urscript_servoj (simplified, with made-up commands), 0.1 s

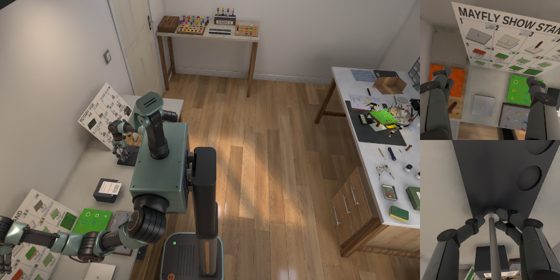R joints 14 35 63 51 -86 170, 460 -448 43, 0 30 -95, -99 12 3, 17, tips 0 -17 145, 12 19 146, -12 16 145. L joints 44 0 84 0 -110 90, 655 237 323, 29 0 -96, 0 -100 0, 126, tips 0 75 145, 12 -74 147, -12 -74 147. Torso joints 891. Base. Camera -131 567 1384, 1 -66 -75, -100 -1 0
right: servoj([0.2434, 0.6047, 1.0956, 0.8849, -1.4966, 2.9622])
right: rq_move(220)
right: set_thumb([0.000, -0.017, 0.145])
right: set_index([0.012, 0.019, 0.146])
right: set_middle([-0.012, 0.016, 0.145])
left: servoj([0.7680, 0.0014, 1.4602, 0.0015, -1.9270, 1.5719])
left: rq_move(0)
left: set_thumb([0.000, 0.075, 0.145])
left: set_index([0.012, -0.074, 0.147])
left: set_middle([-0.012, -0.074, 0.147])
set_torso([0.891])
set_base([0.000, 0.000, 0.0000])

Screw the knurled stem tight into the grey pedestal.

right: servoj([0.2439, 0.6065, 1.0947, 0.8867, -1.4951, 2.9498])
right: rq_move(248)
right: set_thumb([0.000, -0.011, 0.142])
right: set_index([0.012, 0.013, 0.144])
right: set_middle([-0.012, 0.013, 0.145])
left: servoj([0.7671, 0.0007, 1.4619, 0.0008, -1.9276, 1.5718])
